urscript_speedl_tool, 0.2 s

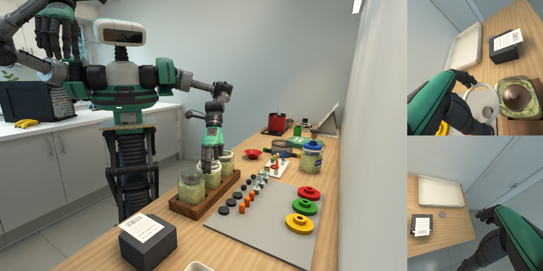R -343 -56 572, 0 100 0, 29 0 -96, 96, tips 15 -12 123, 21 106 124, 4 106 125, -13 107 122, -28 104 102. L 15 306 695, 2 100 -2, 15 1 99, 85, tips 15 4 124, 24 -96 125, 6 -96 125, -10 -42 56, -22 -42 51. Base. Camera 491, 0 27 96, 100 1 0

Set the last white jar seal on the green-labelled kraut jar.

speedl(in_tool([0.000, 0.000, 0.000, 0.00, 0.00, 0.00]), a=5) # right
rq_move(0) # right
set_thumb([0.000, 0.000, 0.000]) # right
set_index([0.000, 0.000, 0.000]) # right
set_middle([0.000, 0.000, 0.000]) # right
set_ring([0.000, 0.000, 0.000]) # right
set_little([0.000, 0.000, 0.000]) # right
speedl(in_tool([0.191, 0.015, -0.007, 0.02, 0.01, 0.34]), a=5) # left
rq_move(68) # left
set_thumb([0.000, 0.000, 0.000]) # left
set_index([0.000, 0.000, 0.000]) # left
set_middle([0.000, 0.000, 0.000]) # left
set_ring([0.000, 0.000, 0.000]) # left
set_little([0.000, 0.000, 0.000]) # left
set_base([0.000, 0.000, 0.00])
